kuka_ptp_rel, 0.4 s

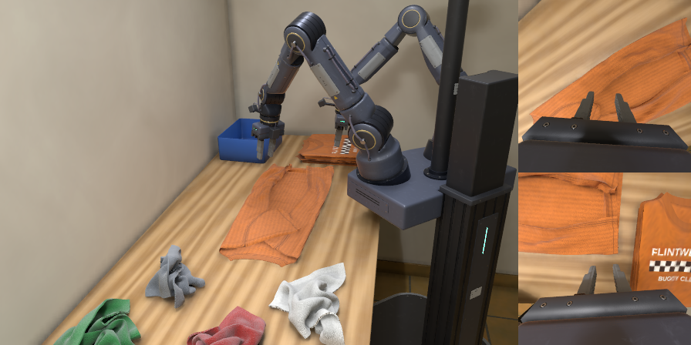R joints -32 50 -1 101 -26 33 -2, 442 46 147, 13 12 -98, 81 -58 3, 30. L joints 31 19 12 113 -43 40 21, 408 382 183, 11 11 -99, 19 -98 -9, 39. Torso joints 571. Base. Camera -957 1064 809, 82 -39 -41, -45 -89 -5

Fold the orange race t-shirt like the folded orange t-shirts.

R: PTP_REL {A1 1.55, A2 2.76, A3 -0.02, A4 -2.95, A5 0.74, A6 -0.38, A7 -0.03}
L: PTP_REL {A1 -10.90, A2 10.27, A3 -0.56, A4 -9.71, A5 -3.51, A6 4.91, A7 19.89}
L: GRIP(35.8)
